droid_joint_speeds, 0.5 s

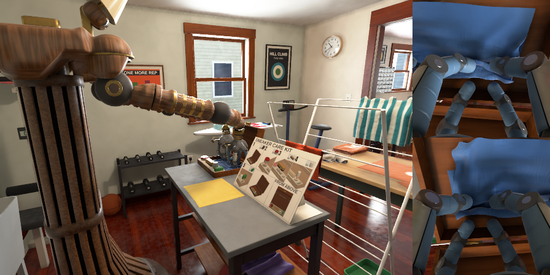R joints 8 75 -97 51 85 -71 7, 831 22 37, 1 8 -100, 79 62 6, 40, tips 0 -32 180, 31 0 180, 0 27 180, -30 0 179. L joints 23 73 -93 56 82 -76 -19, 848 159 38, -1 -9 -100, -61 79 -6, 40, tips 0 32 179, 27 2 179, 0 -28 179, -29 0 179. Torso joints 415. Base. Camera -6 -1088 539, 47 86 -22, 87 -49 -3

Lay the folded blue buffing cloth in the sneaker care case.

[0.01, 0.01, 0.00, 0.02, 0.00, -0.01, 0.01, 0.77, 0.000, 0.001, 0.002, 0.000, -0.001, 0.002, -0.001, -0.003, -0.001, 0.000, 0.000, 0.000, 0.01, 0.00, 0.00, 0.02, 0.00, -0.01, 0.01, 0.77, 0.000, 0.000, 0.000, 0.000, 0.000, 0.000, 0.000, 0.000, 0.000, 0.000, 0.000, 0.000, 0.000, 0.000, 0.000, 0.000]
